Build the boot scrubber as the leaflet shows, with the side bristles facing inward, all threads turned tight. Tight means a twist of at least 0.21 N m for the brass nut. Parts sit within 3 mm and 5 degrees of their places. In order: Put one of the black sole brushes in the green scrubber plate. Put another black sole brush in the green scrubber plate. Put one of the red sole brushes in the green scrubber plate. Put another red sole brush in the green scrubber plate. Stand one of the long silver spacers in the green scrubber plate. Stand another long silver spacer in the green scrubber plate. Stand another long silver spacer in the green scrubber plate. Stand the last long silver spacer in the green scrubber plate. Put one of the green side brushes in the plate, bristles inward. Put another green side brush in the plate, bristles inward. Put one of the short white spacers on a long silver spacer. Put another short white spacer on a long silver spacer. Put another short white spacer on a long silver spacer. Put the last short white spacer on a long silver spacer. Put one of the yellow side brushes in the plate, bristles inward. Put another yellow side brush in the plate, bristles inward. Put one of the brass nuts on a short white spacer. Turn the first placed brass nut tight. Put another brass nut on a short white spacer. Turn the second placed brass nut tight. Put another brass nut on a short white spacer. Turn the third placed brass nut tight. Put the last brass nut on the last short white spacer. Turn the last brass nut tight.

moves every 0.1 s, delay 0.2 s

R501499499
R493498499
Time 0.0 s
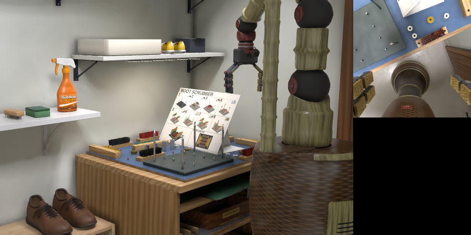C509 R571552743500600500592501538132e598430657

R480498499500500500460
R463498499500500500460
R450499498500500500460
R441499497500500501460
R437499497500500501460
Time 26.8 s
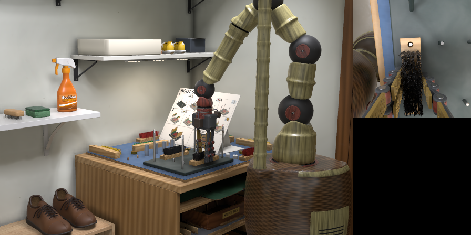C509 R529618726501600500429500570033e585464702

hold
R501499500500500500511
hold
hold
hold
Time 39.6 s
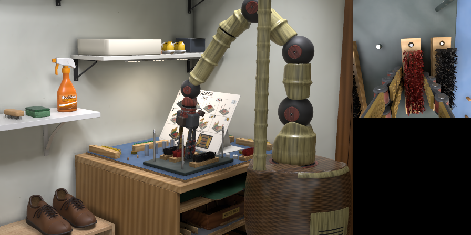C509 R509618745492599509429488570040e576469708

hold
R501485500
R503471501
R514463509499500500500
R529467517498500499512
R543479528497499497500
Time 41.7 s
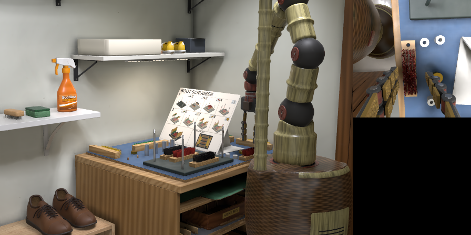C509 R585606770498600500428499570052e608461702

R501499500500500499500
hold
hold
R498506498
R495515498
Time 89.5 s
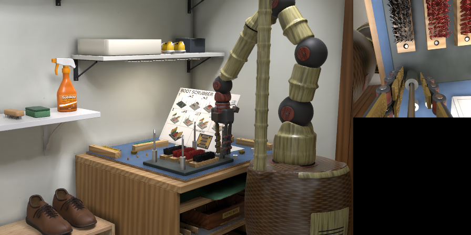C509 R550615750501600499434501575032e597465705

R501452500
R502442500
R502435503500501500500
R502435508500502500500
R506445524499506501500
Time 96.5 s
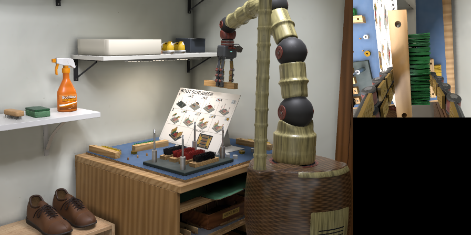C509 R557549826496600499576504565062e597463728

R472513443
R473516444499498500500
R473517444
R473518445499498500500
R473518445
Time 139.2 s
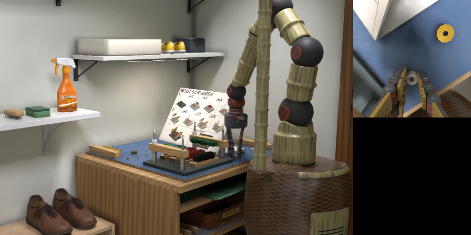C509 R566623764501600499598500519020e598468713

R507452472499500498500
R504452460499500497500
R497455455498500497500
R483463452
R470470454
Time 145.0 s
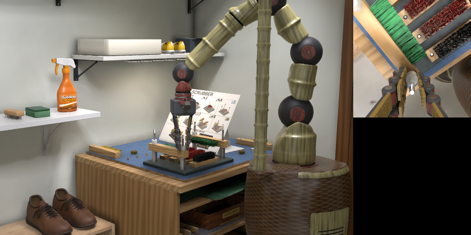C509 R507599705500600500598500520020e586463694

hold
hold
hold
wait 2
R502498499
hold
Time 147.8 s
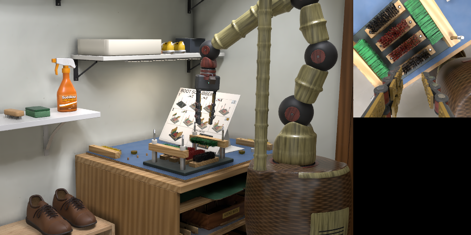C509 R533578732493600497598508518040e617459687

R547502544501500501500
R546506545501500501500
R545511544
R543519543
R541526541502500499500
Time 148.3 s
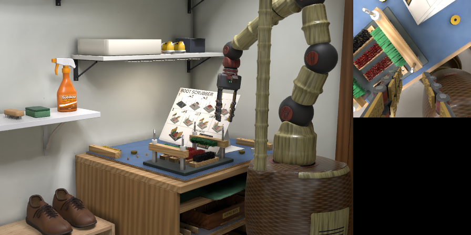C509 R555580754488599497598512518040e616459684

R541530540503500499500
R540531539
R540531538503500498500
R539532538503500498500
R537531537
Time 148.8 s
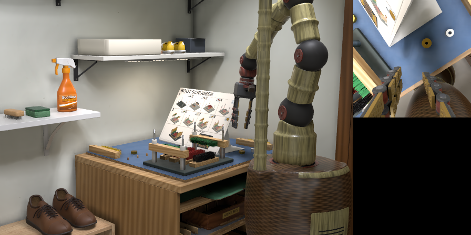C509 R575593775488599498597512518040e609461700

R533528534502500498500
R525523531501500495500
R516517526501500492500
R507513518501499492500
R502510511501499493500
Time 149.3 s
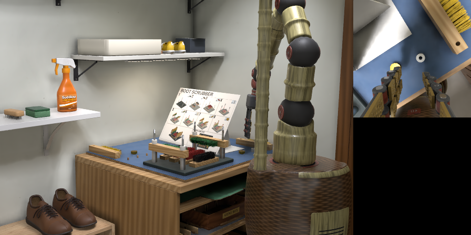C509 R590607792492600500598508519040e607466719

hold
R501501501
R501499500
hold
hold
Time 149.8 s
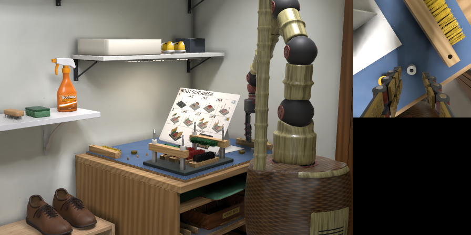C509 R591611796500600500598500520040e606468724

hold
R500508500
R500518500
R500524500499500500500
R500521500
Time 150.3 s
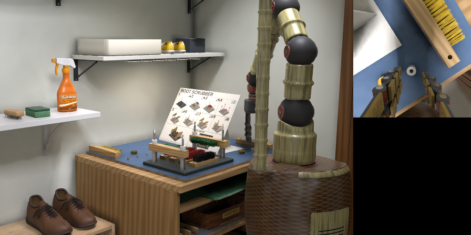C509 R591613797500600500598500520040e605469727

R501516498
R501510498501500500472
R501504499
R500502499
hold
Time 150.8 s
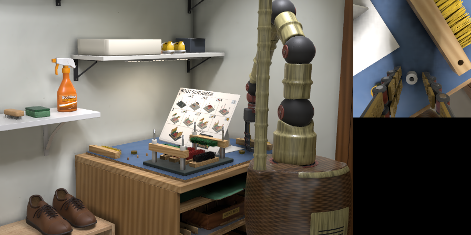C509 R591622797500600500598500520040e604472732

hold
hold
hold
hold
hold
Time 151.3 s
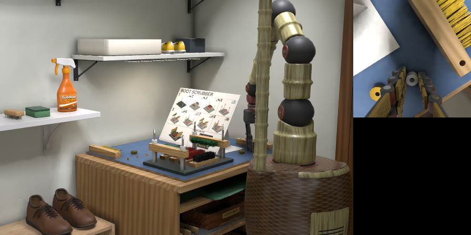C509 R591623797500600500598500520021e604473732

hold
R501486499
R500474496500500501500
R494465482502500505500
R486466466504501507500
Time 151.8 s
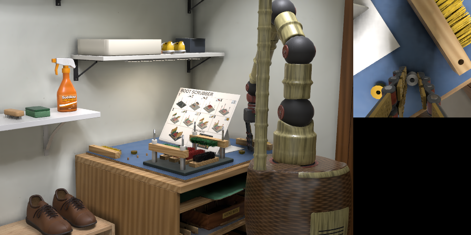C509 R591618797500600500598500520020e605470728

R477464458
R469463459500500502500
R463463463498499500500
R461464465497500499500
R462463464497500498500
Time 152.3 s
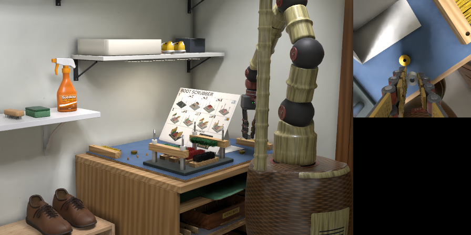C509 R579601778494600504598505519020e608462702

R463462463497500498500
R465463465497500499500
R467466467497500499500
R471477471498500499500
R475487475498500499500
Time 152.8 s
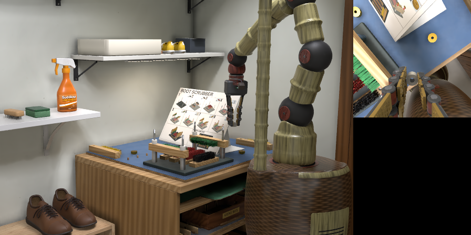C509 R560583761498600501598501519020e613459688

R482495481
R488497487499500500500
R495498492
hold
hold
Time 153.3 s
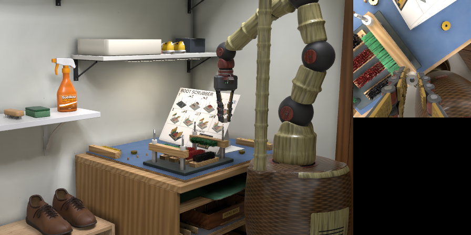C509 R551580752500600500598500519020e615459688

hold
R498503496
R495506492
R496509493500499499500
R499508497
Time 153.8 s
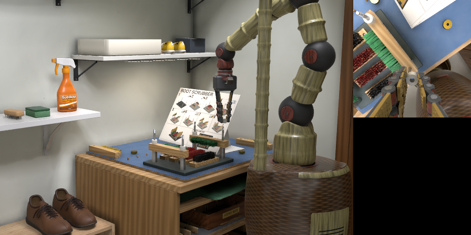C509 R550582751500600500598500519020e614459688

R501508499
R502507500500500501500
R502507499
R502507499
R501507499
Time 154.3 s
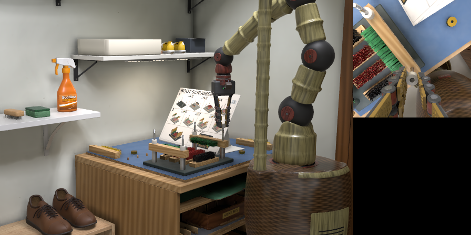C509 R550587750500600500598500520020e612459690

R501507500
hold
hold
R502498499
hold
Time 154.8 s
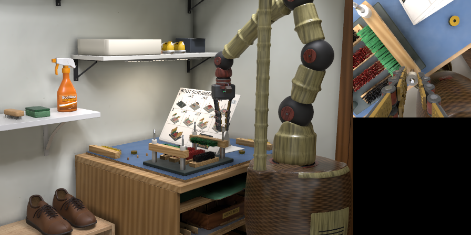C509 R550589750500600500598500520020e611460691

hold
R501506499
R501513499
R501519499
R501519500
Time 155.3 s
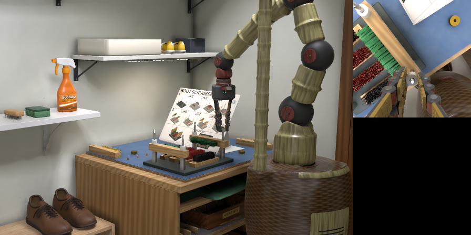C509 R550592750500600500598500520020e609460693

R502515499
R502510499
R502504499
hold
R501499500
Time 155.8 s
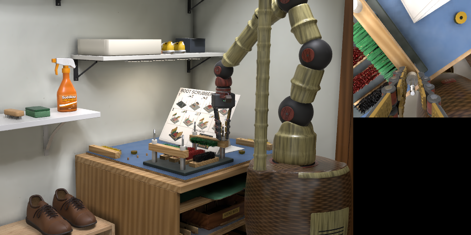C509 R550599750500600500598500520020e606461696

hold
hold
R501499499500500500512
hold
hold
hold
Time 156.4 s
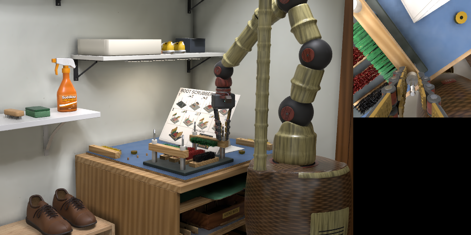C509 R550599750501600500598500520020e606461696

hold
hold
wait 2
R501486500
R501472501
R502457505500500501500
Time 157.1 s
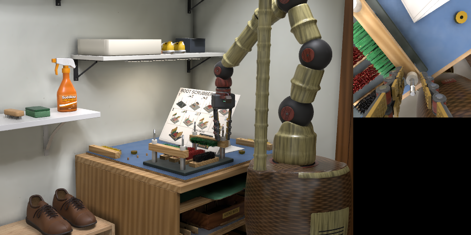C509 R550598750501600499598499520032e606461695

R506454510500499502500
R515468526501496504500
R526489540502492505540
R536508546503490505540
R540515544503489504540
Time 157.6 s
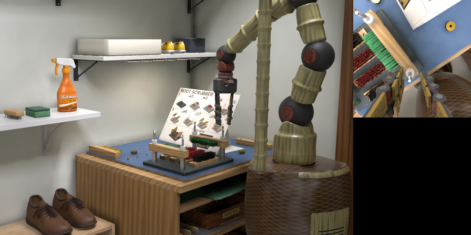C509 R553582757496600500597504523032e613459689

R543519541504489503540
R544520539505489502540
R544521539506489501540
R543521539506488501500
R542520541505488500500
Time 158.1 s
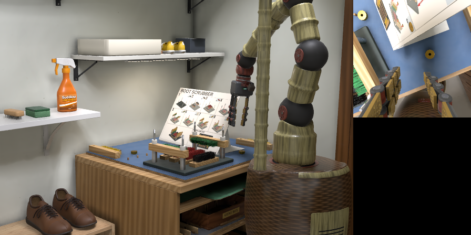C509 R573591778488599504590509542053e610460698

R541520543504489499500
R536519547502490496500
R531519549500490494500
R525518549498491492500
R521517547497492492500
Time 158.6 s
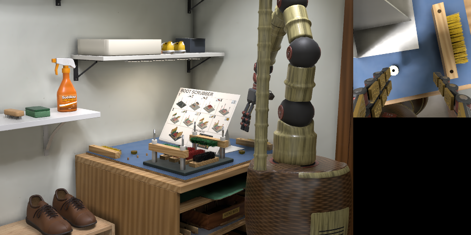C509 R592600800488599507581506559081e609465719

R517513540497493493500
R514510532498494494500
R510508521499496496500
R506508512500498497500
R503505504
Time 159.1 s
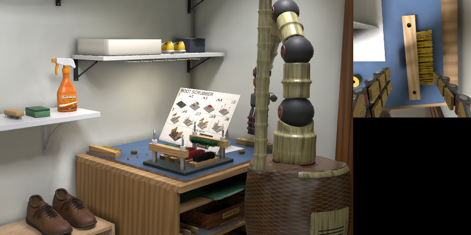C509 R601608821498600500573501569081e609473740

hold
hold
hold
hold
R499499499
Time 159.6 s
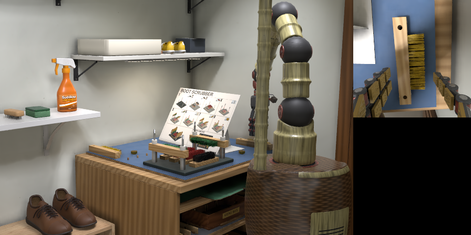C509 R602610823500600500572500569081e608474742

R499499499
hold
hold
R499509499500499500500
R498519499
R499526499
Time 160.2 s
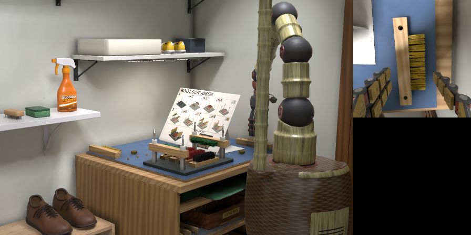C509 R602612823500600500572500570081e608475743

R500523500
R500517499
R500510498500500500472
R500504499
R500502499
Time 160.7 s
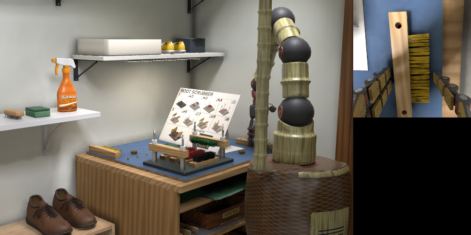C509 R601622824500600500572500570081e607479748

hold
R500499499
hold
hold
hold
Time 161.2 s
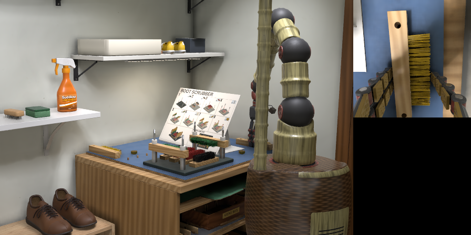C509 R601623823500600500572500570063e607480749

hold
hold
R500486499
R500471499
R498453497501500501500
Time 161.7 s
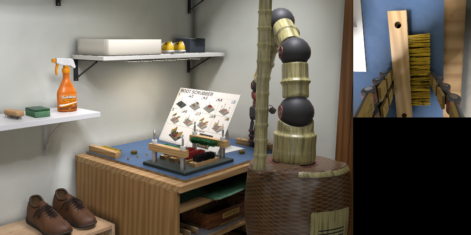C509 R601622823500600499572500570062e607479748

R495443492501501502500
R491437488500501503500
R489436486500502504500
R488437485500502504500
R488437485500502504500
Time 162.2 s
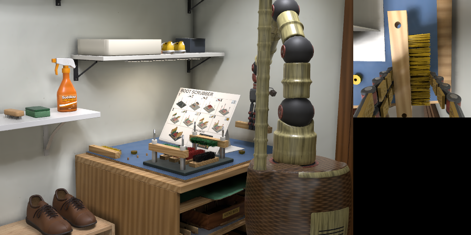C509 R598595819497600501572502569062e609468731

R489436485501502505500
R489437484501502505500
R486439481501502505500
R481443477501502505500
R472453469502501504500
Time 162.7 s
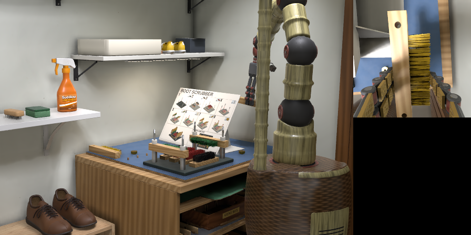C509 R591561810488599504574506566062e610460711

R464465462
R458482457501499500500
R455496456500498499500
R454508456499498499500
R455514457499498498500
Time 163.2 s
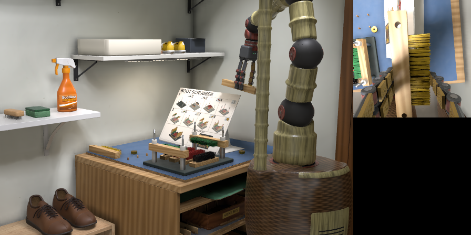C509 R572551791488599507574504567062e612457691

R456518457
R456519457498499499500
R456520457498499499500
R457520458497499499500
R457520458498499499500
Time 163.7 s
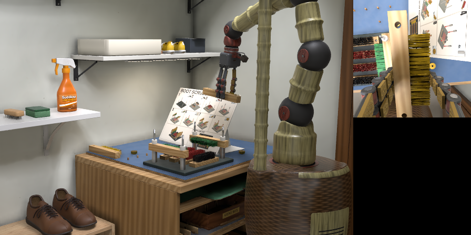C509 R551559772492600505573502568062e614458688

R457520457498499499500
R457521456498499499500
R456521456498498499500
R456520457498498499500
R457519457498498499500
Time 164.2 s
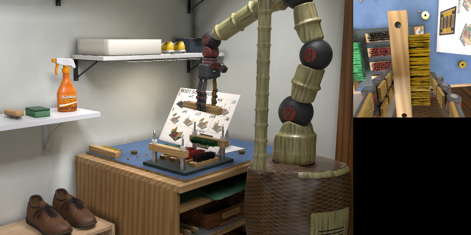C509 R527571749497600503572500570062e609458693

R459518459498499499500
R462516461498499499500
R467512466498499499500
R473507472
R481502480
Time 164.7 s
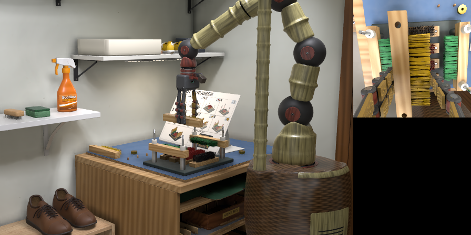C509 R509579731501600501570499571062e594460697

R488499486
R494497493
hold
hold
hold
